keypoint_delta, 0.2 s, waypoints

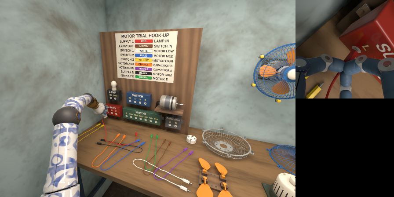R -331 469 954, 19 73 65, 98 -18 -9, 0, tips 0 -8 133, 5 3 130, -8 6 134. Base. Camera 547, 1 33 94, 100 -2 0

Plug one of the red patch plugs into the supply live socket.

R501502503485498508525490503t500523480i478487475m527483468 B500500500
